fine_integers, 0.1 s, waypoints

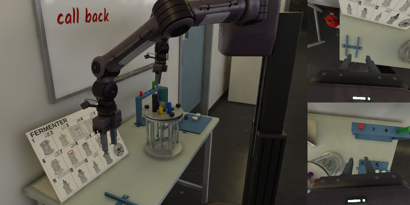R 451 -317 290, 13 -2 -99, -16 -99 0, 34. L 537 348 240, 0 0 -100, -29 -96 0, 44. Base. Camera 252 1108 691, 15 -93 -34, -99 -15 -2
45141,-31704,28968,31159,-2554,2091,3352,53676,34762,23962,31066,-4628,29,4428,0,0,0

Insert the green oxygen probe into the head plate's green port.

45742,-34537,28772,31151,-2331,2158,3352,53674,34781,23969,31071,-4747,-87,4428,15,24,3
